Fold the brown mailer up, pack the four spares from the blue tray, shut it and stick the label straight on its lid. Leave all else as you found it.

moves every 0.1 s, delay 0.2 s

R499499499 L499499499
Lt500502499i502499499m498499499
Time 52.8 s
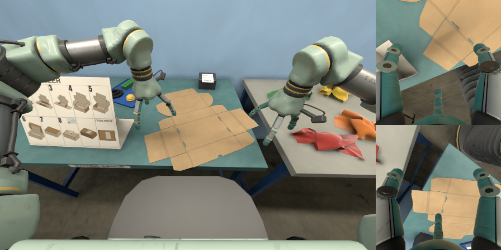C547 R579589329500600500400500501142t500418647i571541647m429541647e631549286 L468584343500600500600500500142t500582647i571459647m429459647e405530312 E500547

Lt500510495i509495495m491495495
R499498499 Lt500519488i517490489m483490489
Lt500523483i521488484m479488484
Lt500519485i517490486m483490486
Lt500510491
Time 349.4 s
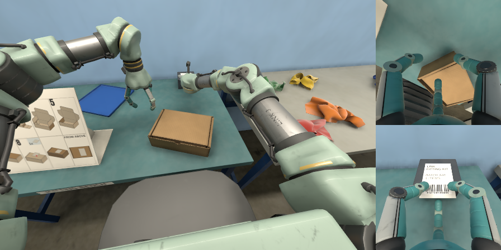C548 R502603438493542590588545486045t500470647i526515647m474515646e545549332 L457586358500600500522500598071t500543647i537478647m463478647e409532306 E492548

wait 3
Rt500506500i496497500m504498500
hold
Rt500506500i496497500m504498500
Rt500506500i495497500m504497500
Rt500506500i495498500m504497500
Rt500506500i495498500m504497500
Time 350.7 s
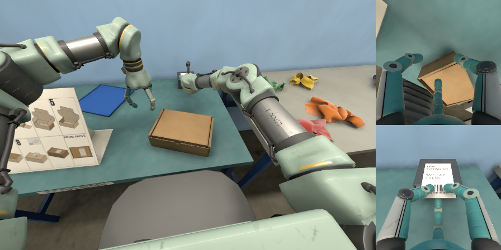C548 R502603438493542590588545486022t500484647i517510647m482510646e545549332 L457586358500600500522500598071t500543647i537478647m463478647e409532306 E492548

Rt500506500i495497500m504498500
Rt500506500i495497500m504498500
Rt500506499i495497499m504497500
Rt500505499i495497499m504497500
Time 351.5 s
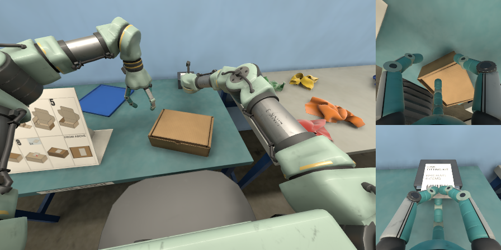C548 R502603438493542590588546486004t500492648i508504648m489506648e545549333 L457586359500600500522500598071t500543647i537478647m463478647e409532307 E492548

Rt500512493i487494490m513493491
Rt500513492i485492490m515492490
Rt500513493
R501500496m514492491
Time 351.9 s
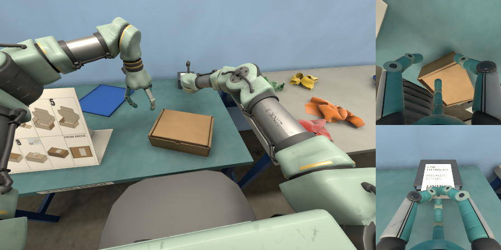C548 R502603438493542591588546486000t500494647i507503646m490506647e545549333 L457586359500600500522500598071t500543647i537478647m463478647e410532307 E492548

R501499494
R502495491
R502491486
R502481482
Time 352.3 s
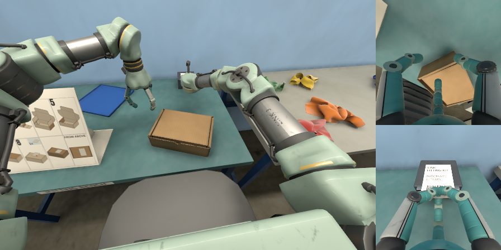C548 R502602438493541591588546486000t500494647i506503646m491505646e546548332 L457586358500600500522500598071t500543647i537478647m463478647e409532306 E492548

R502469479
R503455482t500509495i491495494m508495495
R502445487t500508496
R501449491
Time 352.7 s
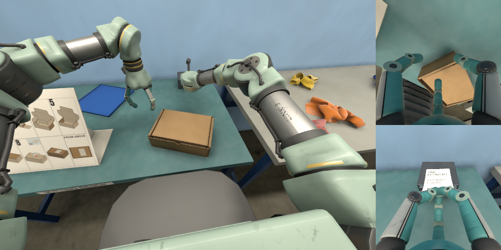C548 R502595433493542591588545486000t500495647i506504646m492505646e550540332 L457586358500600500522500598071t500543647i537478647m463478647e409532306 E492548

R501464494
hold
hold
hold
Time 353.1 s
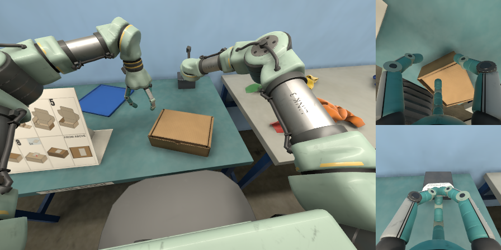C548 R503583431493542590588545486000t500495647i506504646m492505646e553530330 L457586359500600500522500598071t500543647i537478647m463478647e409532307 E492548

hold
hold
R499496478497502500500
R498493456495504500500e504473492
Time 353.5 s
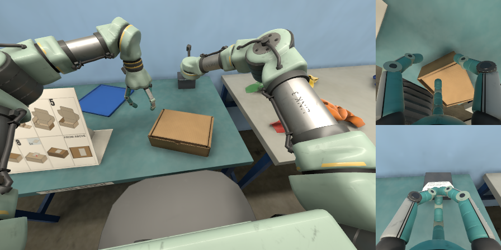C548 R503582431493542590588545486000t500495647i506504646m492505646e553530330 L457586358500600500522500598071t500543647i537478647m463478647e409532306 E492548

R497490438493505501500e506461487
R497490431492505501500t500510495i489493493m509494494
R497490429491505501500t500511494i488493492m511493493
R497491429491506500500i487492491m512492492
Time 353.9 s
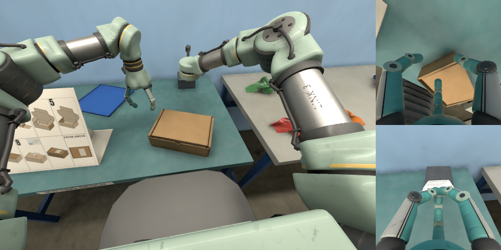C548 R502580416496547588587545480000t500495647i506504646m492505646e555519327 L457586358500600500522500598071t500543647i537478647m463478647e409532306 E492548

R497491429491506500500t500511494
R496491428491506500500e493466482
R496490428491506500500e491467481
R496490428492506500500e489469480
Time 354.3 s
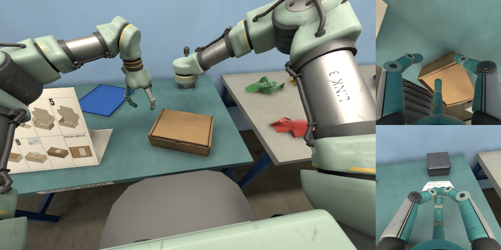C548 R501578394500555583585544471000t500495647i506504646m492505646e556508321 L457586359500600500522500598071t500543647i537478647m463478647e409532307 E492548

R497491428491507500500
R497492428491507500500
R498492430491507499500
R498494432491507499500
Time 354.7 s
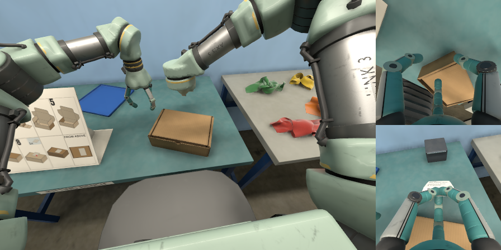C548 R499575373505562578583541462000t500495647i506504646m492505646e553498315 L457586359500600500522500598071t500543647i537478647m463478647e410532307 E492548

R498497438492507499500i487492492
R498502444493506500500
R497507453495504500500
R497510463497503500500
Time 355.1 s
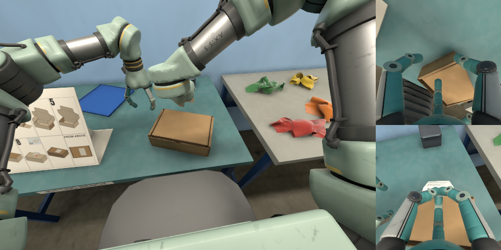C548 R499574353511569572580537453000t500495647i506504646m492505646e549492310 L457586359500600500522500598071t500543647i537478647m463478647e410532307 E492548

R497508476t500508496i491494495m508495496
hold
R500501494m508495495
hold
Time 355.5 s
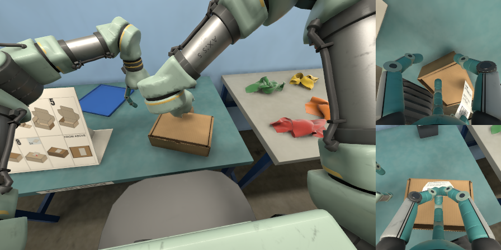C548 R498577344513570570579536450000t500495647i506504646m492505646e545492309 L457586359500600500522500598071t500543647i537478647m463478647e410532307 E492548

R501499498
hold
Lt500496500i496502500m503503500
R499499498500504500500 Lt500488500i490506500m510507500
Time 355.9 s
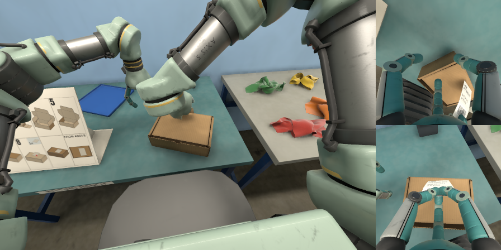C548 R498577343513570570579536450000t500495647i506504646m492505646e544492309 L457586359500600500522500598071t500543647i537478647m463478647e410532307 E492548

R498499497500508500500 Lt500488500i490506500
Lt500488500i489506500m511506500
R499499497500505500500 Lt500497499i497502499m503502499
Lt500492498i490506497m510506497
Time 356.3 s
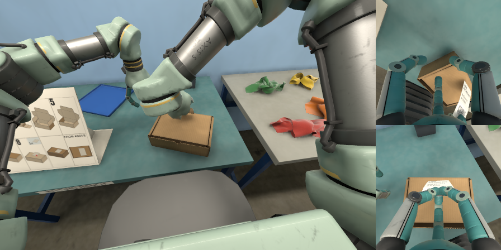C548 R497577343517571569576535445000t500495647i506504646m492505646e542492309 L457586359500600500522500598047t500531647i528484647m472484647e410532307 E492548

Lt500499500i498501500m502501500
Lt500493498i491505497m509505497
Lt500501501i501499501m499499501
Lt500496499i495503499m505503499
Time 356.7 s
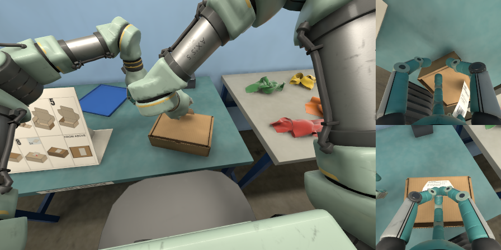C548 R497577342518571569575535444000t500495647i506504646m492505646e541492309 L457586359500600500522500598035t500526646i522488645m478488645e410532307 E492548

Lt500503501i503498502m497498502
R501499500 Lt500502501
R501499501
hold
hold
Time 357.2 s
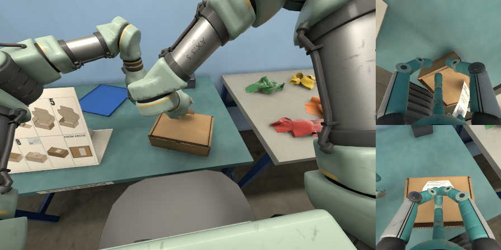C548 R497577343518571569575535444000t500495647i506504646m492505646e541492309 L457586359500600500522500598035t500526646i521487646m478488646e410532307 E492548

Li501500500
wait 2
R500504497
R500510495
R499515491
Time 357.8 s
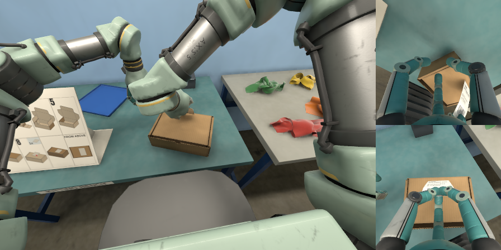C548 R497578343518571569575536444000t500495647i506504646m492505646e541492309 L457586359500600500522500598037t500527647i523487646m478487646e410532307 E492548

R498517487e485508504 L501498499
R497518484
R497520483
R498522483
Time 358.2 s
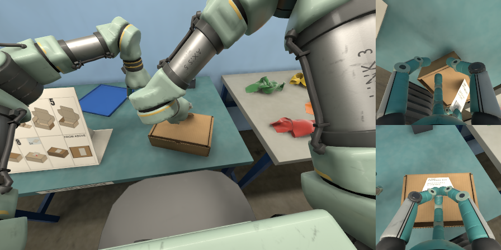C548 R496583340518571569575535444000t500495647i506504646m492505646e537494310 L457586359500600500522500598037t500527647i523487646m478487646e410532307 E492548

R498523485
R499522488
R499519490
R500513493
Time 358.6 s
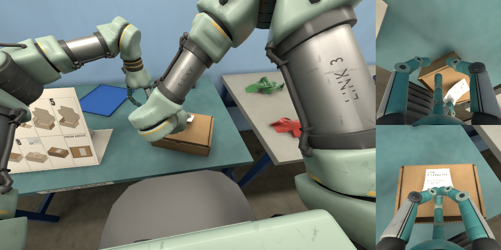C548 R495590335518570569575535444000t500495647i506504646m492505646e531499311 L457586359500600500522500598037t500527647i523487646m478487646e410532307 E492548

hold
hold
hold
hold
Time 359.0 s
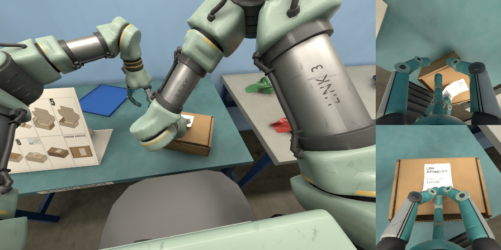C548 R495594334518570569575535444000t500495647i506504646m492505646e528501312 L457586359500600500522500598037t500527647i523487646m478487646e410532307 E492548

L523499495
L544500492
Rm508494495 L563500489
Ri490494494 L569501488
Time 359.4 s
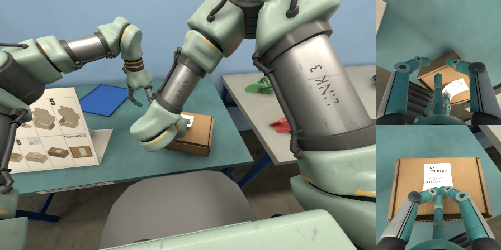C548 R495594334518571569575535444000t500495647i506504646m492505646e529501312 L462586358500600500522500598037t500527647i523487646m478487646e413532308 E492548

L570502487
L568505487
L562511486
L554517486
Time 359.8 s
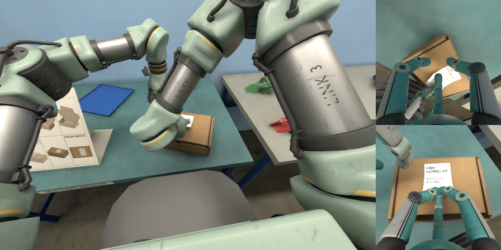C548 R495594334518571569575535444000t500495647i506504646m492505646e528501312 L483587355500600500522500598037t500527647i523487646m478487646e426532313 E492548

L541523487
L529526490
L517526492
L509523494
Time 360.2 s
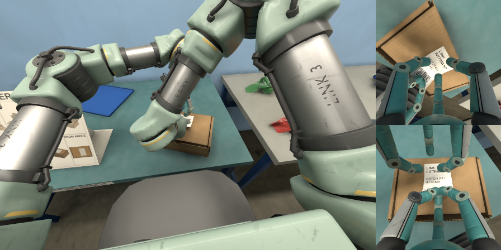C548 R495594334518571569575535444000t500495647i506504646m492505646e528501312 L497593351500600500522500598037t500527647i523487646m478487646e437537316 E492548

L504517496
L501513498
L500509499
Rt500509495m509494494
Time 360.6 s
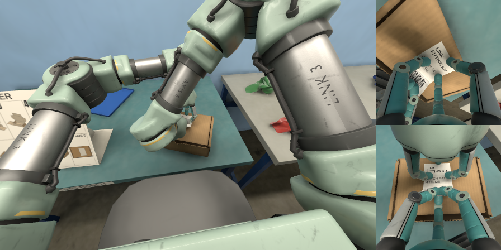C548 R495594334518571569575535444000t500495647i506504646m492505646e528501312 L500599350500600500522500598037t500527647i523487646m478487646e438541317 E492548

Rt500510494i488493492m511493493 L499507499i500499501
Rt500511494i487492492m512493493 Lm499499501
R500498499t500512493i487492491m513492492
Lt500499500
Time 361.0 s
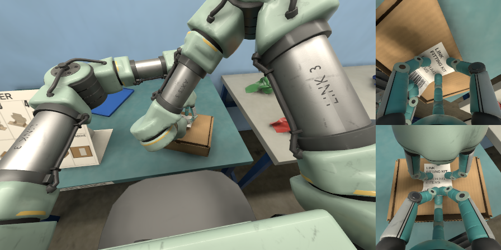C548 R495594334518571569575535444000t500495647i506504646m492505646e528501313 L500600350500600500522500598036t500527646i523487646m478487646e438541317 E492548

Li500499502m498499502
hold
R500499499 Li501498502
Lm498499502
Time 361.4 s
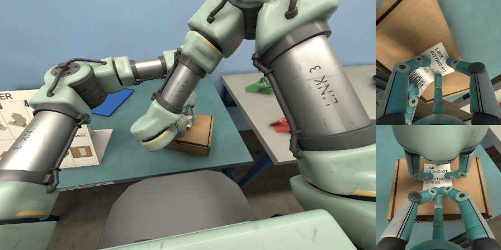C548 R495594334518571569575535444000t500495647i506504646m492505646e528501313 L500600350500600500522500598036t500526646i522487646m478487646e438541317 E492548

hold
R500498499 Lt500501500
Rt500510495i489493493m511493494
Rt500504498i495497497m505497497 Lm497499502
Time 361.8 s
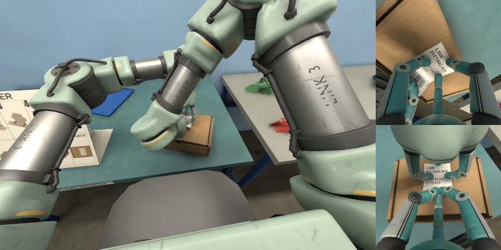C548 R495594334518571569575535444000t500495647i506504646m492505646e528502313 L500600350500600500522500598036t500526646i522487646m478487646e438541317 E492548

Rt500499500i501500500m499500500
Rt500498500i502501500m498501500 Lt500501501i502498502
Rt500497500i502501500m498501500
Rt500496500i503502500m498501499 Li502497502
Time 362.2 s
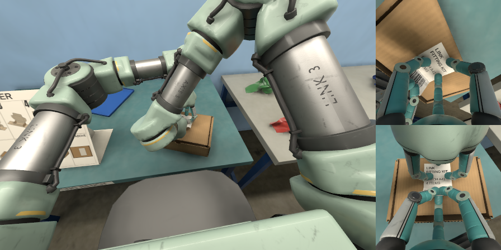C548 R495594334518571569575535444003t500493647i508505647m490507647e528502313 L500600350500600500522500598036t500526646i522487646m478487647e438541317 E492548

Rt500488500i508505500m492504499
Ri508504500m491504498
Rm492504498 Li503497501m496499501
Rm495502498 Lt500502501
